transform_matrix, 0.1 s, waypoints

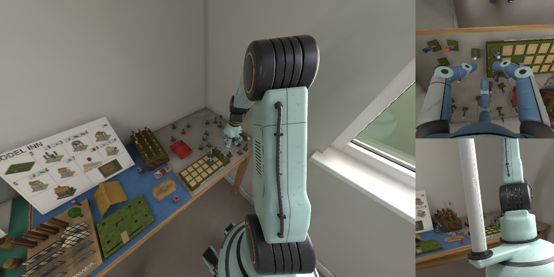R 342 -270 117, 0 8 -100, 54 84 6, 33, tips 0 -24 146, 21 12 146, -22 12 146. Base. Head -41 46. Camera 34 157 698, 53 -46 -72, -65 -76 0
matrix: -0.842 0.539 -0.002 0.342 0.537 0.840 0.076 -0.270 0.043 0.063 -0.997 0.117; gripper: 0.033; thumb: 0.000 -0.024 0.146; index: 0.021 0.012 0.146; middle: -0.022 0.012 0.146
base: 0.000 0.000 0.000
head: -0.713 0.801

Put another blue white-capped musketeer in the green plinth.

matrix: -0.742 0.670 0.006 0.343 0.669 0.741 0.057 -0.276 0.034 0.046 -0.998 0.118; thumb: 0.000 -0.025 0.146; middle: -0.022 0.013 0.146
